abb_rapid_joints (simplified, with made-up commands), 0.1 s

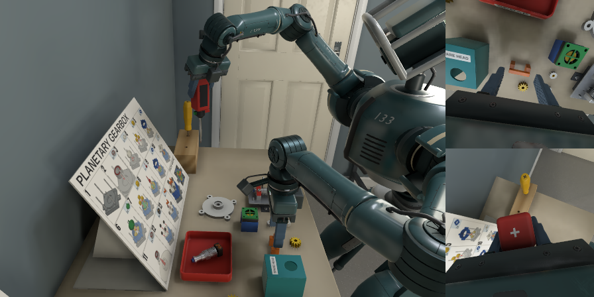R joints 137 10 -129 69 -66 94 -79, 554 -171 275, 23 -43 -87, -87 -48 1, 42. L joints 94 50 -89 120 -86 92 -116, 386 181 58, 0 1 -100, -10 -99 -1, 60. Torso joints 314. Base. Camera 577 743 576, -9 -88 -47, -100 9 3
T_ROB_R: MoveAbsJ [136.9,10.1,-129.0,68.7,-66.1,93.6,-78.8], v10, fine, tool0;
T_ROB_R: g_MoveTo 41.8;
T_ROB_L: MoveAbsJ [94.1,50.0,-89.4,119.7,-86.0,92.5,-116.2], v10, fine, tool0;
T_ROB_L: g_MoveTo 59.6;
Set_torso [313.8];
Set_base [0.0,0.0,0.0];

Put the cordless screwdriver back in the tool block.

T_ROB_R: MoveAbsJ [129.4,4.8,-133.3,50.3,-64.9,101.7,-73.2], v800, fine, tool0;
T_ROB_R: g_MoveTo 32.0;
T_ROB_L: MoveAbsJ [94.0,50.1,-89.4,119.8,-85.9,92.4,-116.2], v10, fine, tool0;
